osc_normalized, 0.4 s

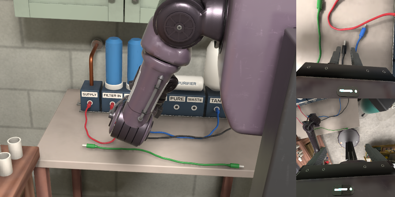R 373 44 588, 0 0 -100, 0 -100 0, 110. L 453 364 38, -2 43 -90, 100 5 0, 28. Base. Camera -613 203 686, 89 10 -44, 14 -99 4

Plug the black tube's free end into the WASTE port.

[0.000, 0.000, 0.000, 0.000, 0.000, 0.000, -1.00, -0.022, 0.003, -0.119, 0.036, -0.006, -0.033, 0.49, 0.000, 0.000, 0.000]
